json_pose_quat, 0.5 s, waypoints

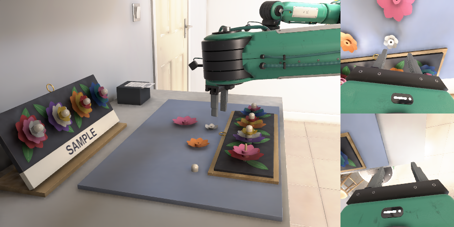R 400 -425 166, 0 0 -100, 0 -100 0, 72. L 538 -83 75, 0 1 -100, -30 -95 0, 54. Base. Camera 390 943 418, 28 -90 -33, -96 -29 -2
{"right": {"position": [0.400, -0.425, 0.166], "rotation": [0.000, -1.000, -0.001, 0.000], "gripper": 0.072}, "left": {"position": [0.538, -0.083, 0.075], "rotation": [0.003, -0.988, 0.153, 0.003], "gripper": 0.054}, "base": [0.000, 0.000, 0.000]}

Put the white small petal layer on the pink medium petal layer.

{"right": {"position": [0.400, -0.426, 0.166]}, "left": {"position": [0.559, -0.066, 0.046], "rotation": [0.004, -0.976, 0.216, 0.002]}}
